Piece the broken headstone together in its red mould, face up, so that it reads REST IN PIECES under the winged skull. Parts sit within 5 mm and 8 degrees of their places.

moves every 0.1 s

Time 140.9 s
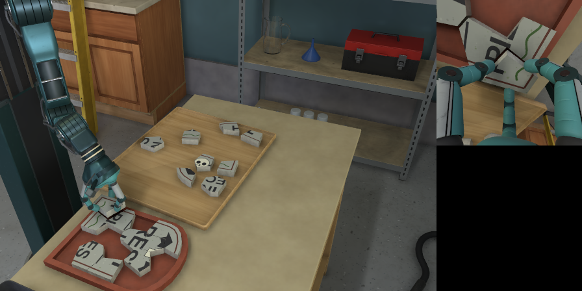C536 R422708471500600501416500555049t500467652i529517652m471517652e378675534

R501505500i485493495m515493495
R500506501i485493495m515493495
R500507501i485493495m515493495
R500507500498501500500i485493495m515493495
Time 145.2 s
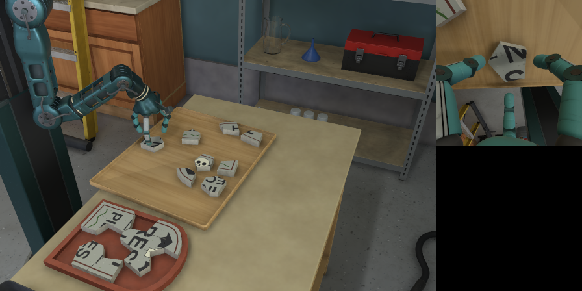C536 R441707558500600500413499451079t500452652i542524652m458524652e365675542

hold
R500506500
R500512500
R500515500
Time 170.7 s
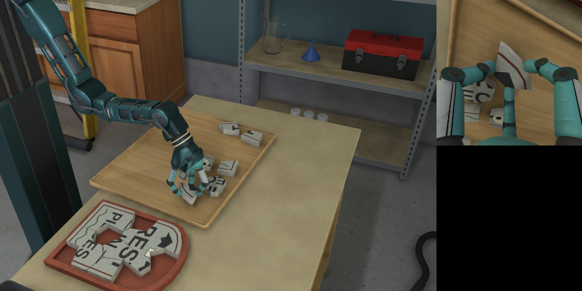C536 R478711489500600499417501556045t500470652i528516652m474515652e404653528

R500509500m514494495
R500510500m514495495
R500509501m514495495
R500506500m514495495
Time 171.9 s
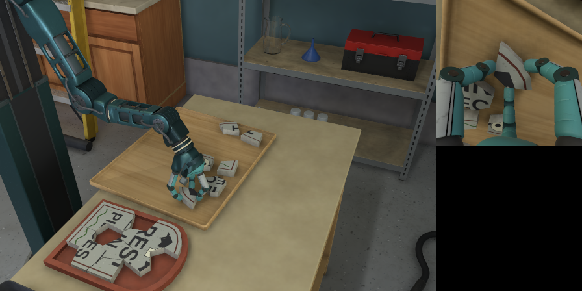C536 R478715489500600499417501556048t500469653i529517653m473516652e404653528

R500495500t500498500i501501500m498501500
R500482500500504500500t500498500i502501500m498501500
R500470500500510500500t500494500i505503500m495503500
R499470500501525500500t500491500i507504500m492504500
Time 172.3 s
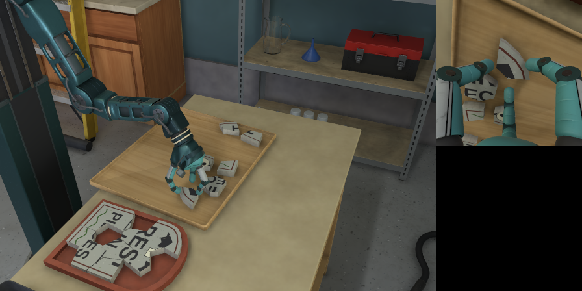C536 R478706489500600499423501564056t500464653i533519653m469518653e405653528

R499477500501539500500i505503500
R500485499501548500500i502501500
R501491499501550500500
R501496500500551500500
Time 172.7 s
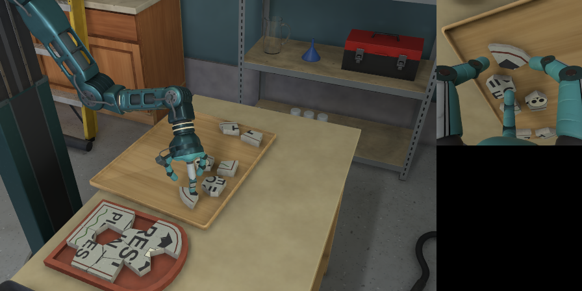C536 R478701489501600501482500598066t500458653i536521653m464521653e411650528

R500500500500551501500
R500503499500550501500
R501505499500549500500
R500507500500543500500
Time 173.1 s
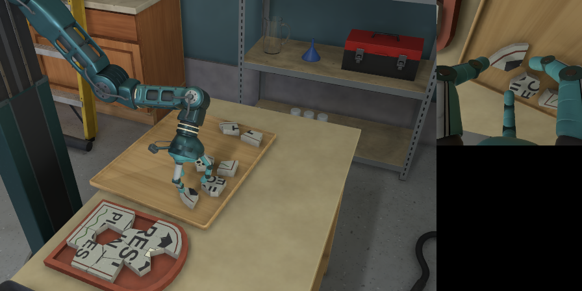C536 R478702488501600500551500586067t500458653i536521653m464521653e423642526

R500509500500537500500
R500512500500526500500
R499512499500517500500
R499508499501508500500
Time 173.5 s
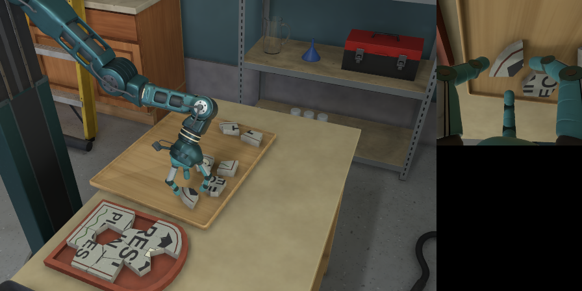C536 R478707488500600500577500564067t500458653i536521653m464521653e430635522

hold
R500500500500500500500
hold
hold
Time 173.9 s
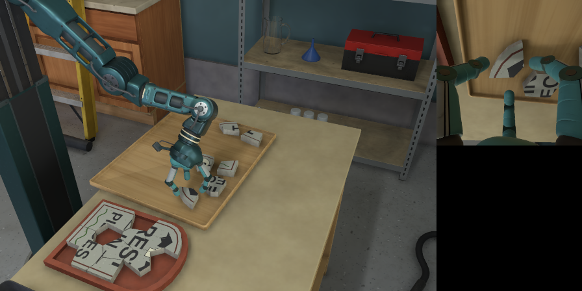C536 R478707488500600500577500564067t500458653i536521653m464521653e431634522

R501506501
R502513501
R502515500500501500500
R501513500
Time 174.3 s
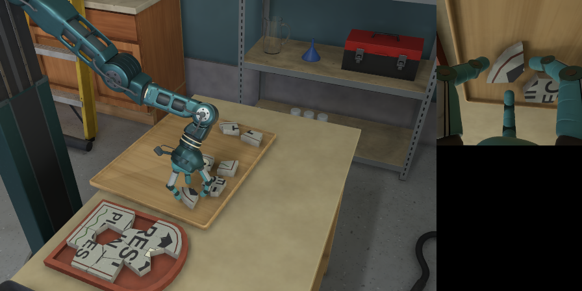C536 R478712488500600500578500563067t500458653i536521653m464521653e433631521

R501510499500500500500
R500508500
hold
hold
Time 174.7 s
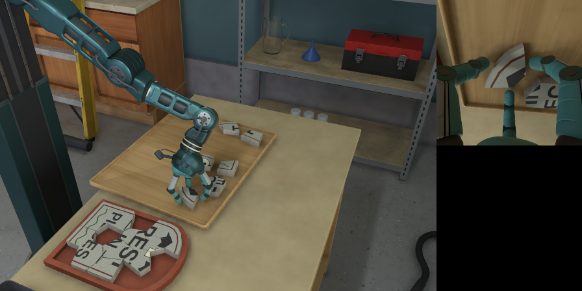C536 R478715488500600500577500563067t500458653i536521653m464521653e437627520

R500500500
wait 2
Rt500503500i497498500m502499500
Rt500505500i495497500m504497500
Rt500505500
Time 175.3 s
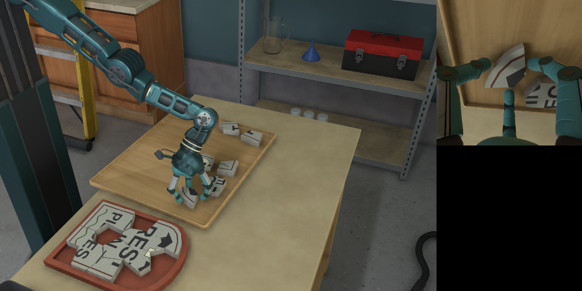C536 R478715488500600500577500563060t500462653i533519653m466519653e437627520

Rt500505500i495497500m504497500
Rt500505500i495497500m504497500
Rt500505500i495497500m504497500
Rt500505500i499500500m504497500
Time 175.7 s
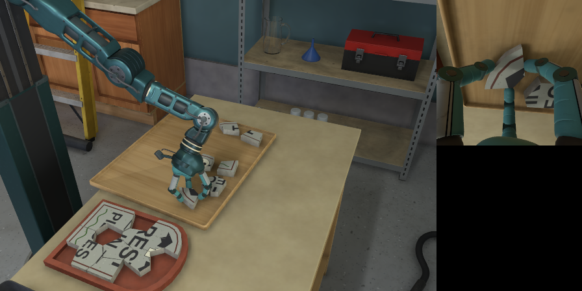C536 R478715488500600500577500563049t500467653i528516653m471517653e437627520

Rt500499500m504497500
Rt500503499i496498499m503498499
Rt500507497i490494496m507496497
Rt500512496i486492495m512493495
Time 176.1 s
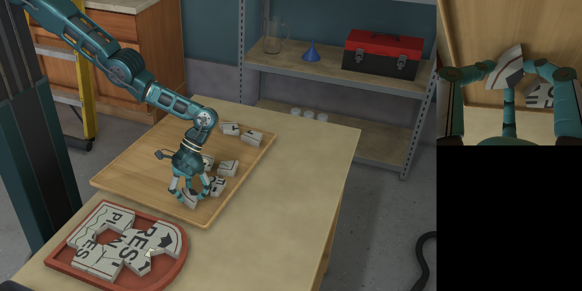C536 R478715488500600500577500563046t500468652i527516652m473516652e437627520

Rt500513496i486492495m513492495
R500498500
R502488499
R503474498i487492495
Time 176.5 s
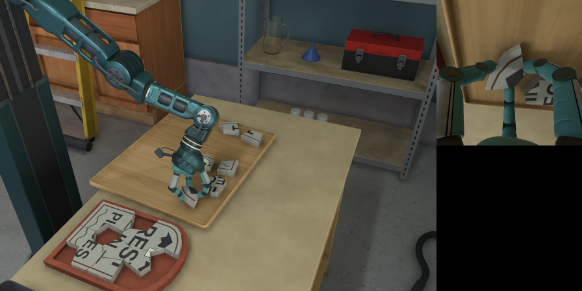C536 R479712488500600500577500563045t500468652i527515652m473515652e435629520

R505456495499501499500i487492495
R508444491498503497500
R517441482496502492500
R526444474493502488500
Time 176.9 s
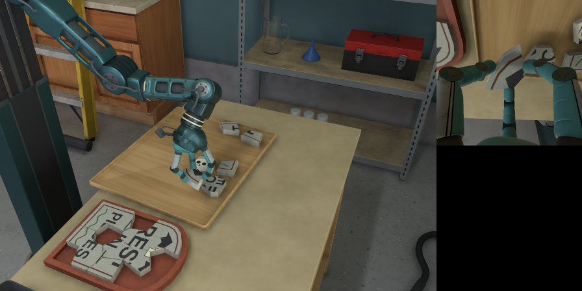C536 R484689483508600496579496561045t500468652i527515652m473515652e432633520

R529447466492505486500
R528448461492510484500
R524450457493516482500
R521453455495523480500i487491495m512492495
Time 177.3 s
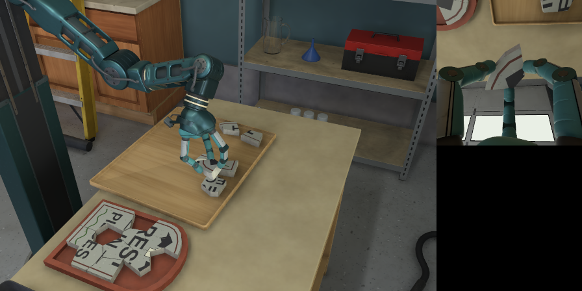C536 R496668466529594481586483548045t500468652i527515652m473515652e436625514

R519460455500531477500i487491495m512491495
R517468459505537474500i487491495m512491495
R513477466511541474500i487491495m512491495
R508486474515543476500i487491495m512491495
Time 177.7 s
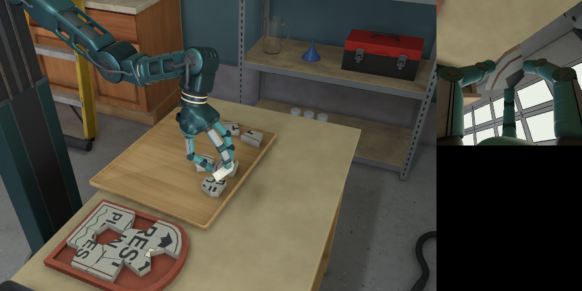C536 R503656449547583469586449495045t500468652i527515652m473515652e437615503

R501493482518543480500i487491495m512491495
R496498487521543483500i488491495m512491495
R490500490523544487500i488491495m512491495
R484502491525544491500i488491495m511491495
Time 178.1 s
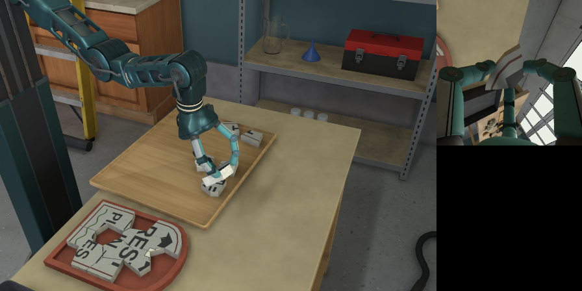C536 R500655444543583464550445433045t500468652i527515652m473515652e434610495

R478504493526543495500i488491495m511491495
R473505494527543497500i488491495m511491495
R466507496527544501500i488491495m511491495
R460508497526544504500i488491495m511490495
